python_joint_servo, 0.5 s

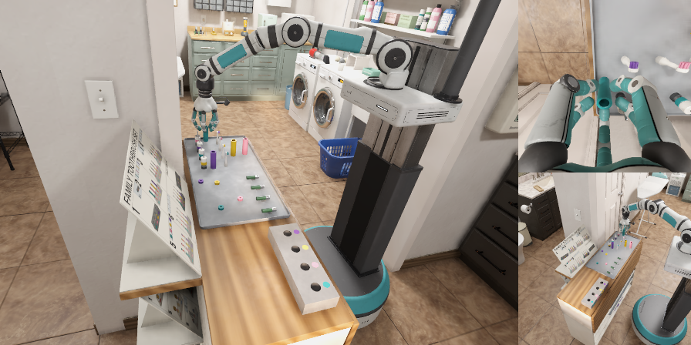R joints 33 77 47 0 56 -65, 655 -391 73, 0 0 -100, 85 52 0, 38, tips 0 -27 147, 25 -8 147, 16 21 147, -16 21 147, -25 -8 147. Torso joints 870. Base. Camera 933 850 632, -36 -77 -53, -93 37 9
arm.servo_j([0.582, 1.345, 0.815, 0.001, 0.983, -1.131])
arm.gripper.move(0.038)
arm.move_thumb(0.000, -0.027, 0.147)
arm.move_index(0.025, -0.008, 0.147)
arm.move_middle(0.016, 0.021, 0.147)
arm.move_ring(-0.016, 0.021, 0.147)
arm.move_little(-0.025, -0.008, 0.147)
torso.move(0.870)
base.move(0.000, 0.000, 0.000)

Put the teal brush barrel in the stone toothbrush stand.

arm.servo_j([0.582, 1.345, 0.816, 0.001, 0.982, -1.130])
arm.gripper.move(0.022)
arm.move_thumb(0.000, -0.018, 0.147)
arm.move_index(0.018, -0.005, 0.147)
arm.move_middle(0.010, 0.015, 0.147)
arm.move_ring(-0.010, 0.015, 0.147)
arm.move_little(-0.018, -0.005, 0.147)
